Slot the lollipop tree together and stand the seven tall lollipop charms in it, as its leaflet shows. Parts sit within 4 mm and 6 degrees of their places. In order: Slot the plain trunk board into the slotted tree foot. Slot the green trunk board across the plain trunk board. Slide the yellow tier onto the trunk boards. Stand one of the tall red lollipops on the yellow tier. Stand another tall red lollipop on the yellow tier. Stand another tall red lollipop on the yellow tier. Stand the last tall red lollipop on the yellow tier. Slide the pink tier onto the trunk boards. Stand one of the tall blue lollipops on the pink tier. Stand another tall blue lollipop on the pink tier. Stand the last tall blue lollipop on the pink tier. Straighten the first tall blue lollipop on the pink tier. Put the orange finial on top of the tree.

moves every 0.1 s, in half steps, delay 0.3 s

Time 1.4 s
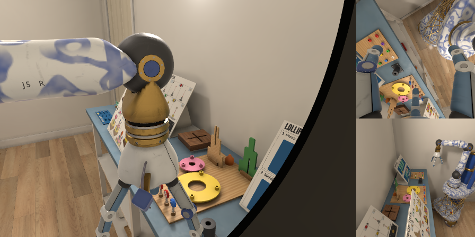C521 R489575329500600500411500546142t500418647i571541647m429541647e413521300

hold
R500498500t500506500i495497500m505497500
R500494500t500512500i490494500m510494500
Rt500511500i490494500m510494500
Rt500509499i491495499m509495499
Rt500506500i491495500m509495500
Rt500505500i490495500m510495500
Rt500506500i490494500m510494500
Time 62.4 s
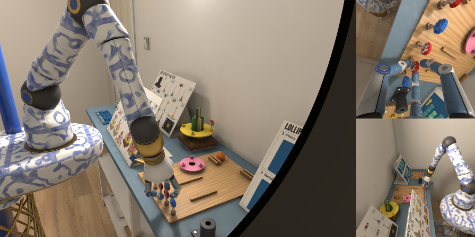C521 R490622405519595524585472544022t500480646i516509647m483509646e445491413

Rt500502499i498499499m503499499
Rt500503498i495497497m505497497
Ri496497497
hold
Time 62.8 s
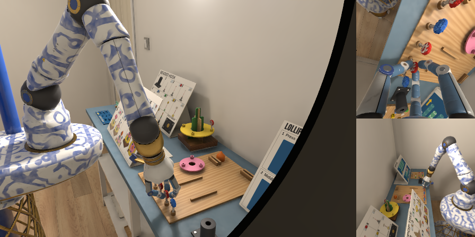C521 R490622405519595524585472544014t500485647i512507647m486508647e445491413

Ri497498498m503498498
hold
R500496500
R500482500
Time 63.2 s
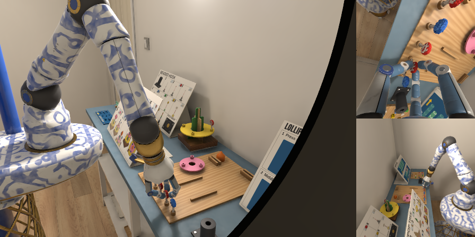C521 R490622405519595524585472544013t500485646i512506646m488507646e445491413

R501468503
R503456514
R511450528499502502500
R525444557
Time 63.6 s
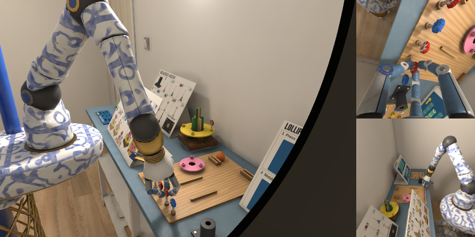C521 R490620405519595524585472544013t500485646i512507646m487507646e444490414

R537442586499500502500
R544446606499500504500
R550456614499502504500
R551464617499502504500
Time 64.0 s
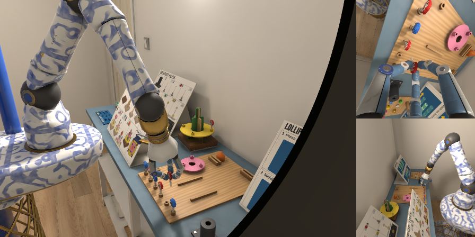C521 R494608414519595523586473543013t500485646i512506646m487507646e440484422

R550466619499502502500
R549468620499502502500
R549470620499504502500e508510566
R547470620499504502500e510516566
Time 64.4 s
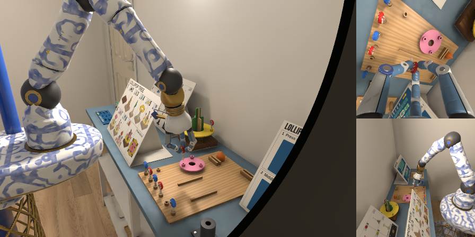C521 R504599439516596522587476543013t500485646i512506646m487507646e437481437

R545472621499502504500
R543472620499502502500m502497499
R542472622499502502500
R538474622499502502500
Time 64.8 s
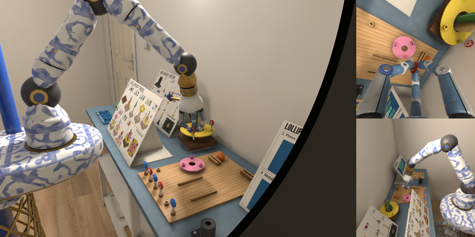C521 R513593462515597520588477541013t500485646i512506646m487507646e439484451

R539476625499502502500
R538480622499502502500
R535486623500502500500
R523504617500502500500
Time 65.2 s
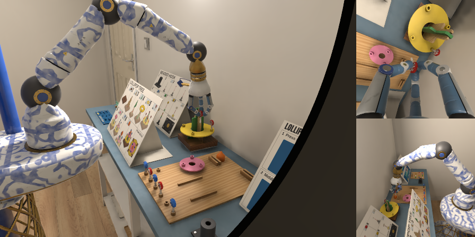C521 R523586492512597518590481540013t500485646i511507646m487507646e442490464

R511526608
R500556588502502501500
R492574564
R494568538t500504498i498497499m504498498
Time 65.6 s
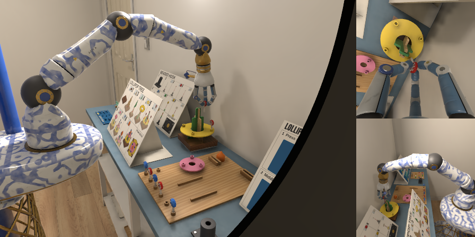C521 R529585519511598517591483539013t500485646i511507646m487507646e448504476

R498548516
R501524503
R501508498
hold
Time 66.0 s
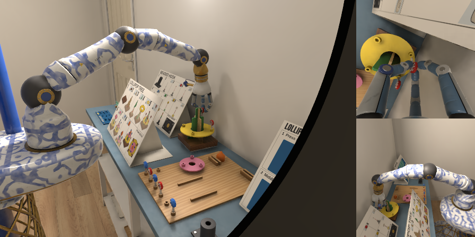C521 R528598530510598517591484538013t500485646i511507646m487507646e451515484

hold
R500500500
hold
hold
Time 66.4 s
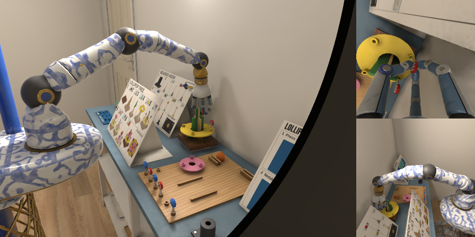C521 R528601531511598518591483538013t500485646i512506646m487507646e451517484

hold
R497500501497500497500
R495502502496500494500
R495506502497500497500
R498506499
R500506500
R500506500
